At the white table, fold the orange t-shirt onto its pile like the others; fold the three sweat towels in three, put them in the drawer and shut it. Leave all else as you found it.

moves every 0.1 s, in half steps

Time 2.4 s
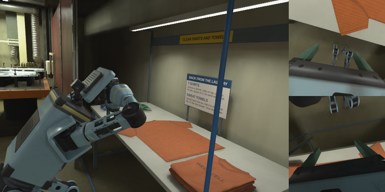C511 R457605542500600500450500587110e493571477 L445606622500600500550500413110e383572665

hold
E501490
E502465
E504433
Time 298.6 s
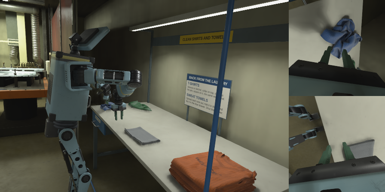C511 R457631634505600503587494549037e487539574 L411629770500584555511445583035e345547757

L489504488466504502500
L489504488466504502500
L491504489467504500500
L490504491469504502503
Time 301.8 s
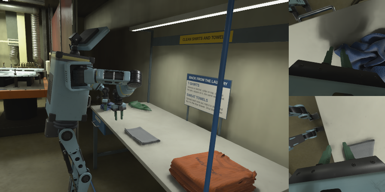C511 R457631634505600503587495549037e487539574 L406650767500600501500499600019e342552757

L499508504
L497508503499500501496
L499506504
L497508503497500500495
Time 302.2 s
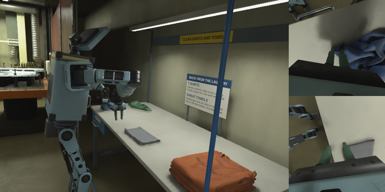C511 R457631634505600503587494549037e487539574 L406650768500600501500499600010e342552757

L497508506
L497506503500502500497
L497508506500502500500
hold
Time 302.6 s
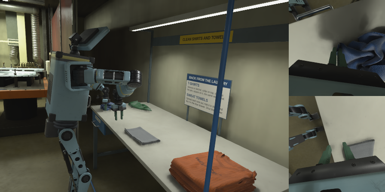C511 R457631634505600503587494549037e487539574 L406651769500600501500499600005e342552757

L497506506
L497508506
hold
hold
hold
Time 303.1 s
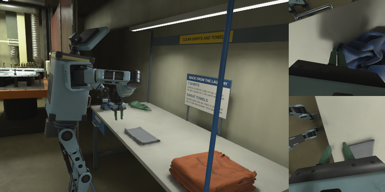C511 R457631634505600503587494549037e487539574 L406651769501600500500500600005e342552757

L497492503
L499478501
L501464501500500500495
L506456500
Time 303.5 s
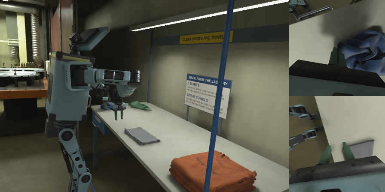C511 R457631634505600503587494549037e487539574 L406645769500600500500500600003e340550757

L503458500
L503464500
L501480501
L500494500
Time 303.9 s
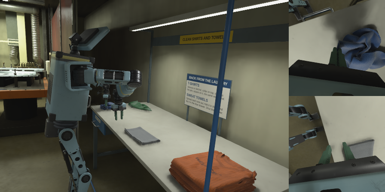C511 R457631634505600503587494549037e487539574 L406639769500600500500500600003e338548757

hold
hold
R501490501504502501500 L504478501
R504480504509506505500 L508456500501500499500
R507474507513508506500 L511442499
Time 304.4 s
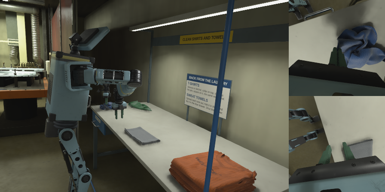C511 R458628635503600507588494547037e487538571 L408633769501600501500499600003e337546757

R507474507513508506500 L513440498501500499500
R507470507513508506500 L515436498501500499500e493474502
R507468507515508508500 L517432496501500496500
R507468507515508508500 L518430495
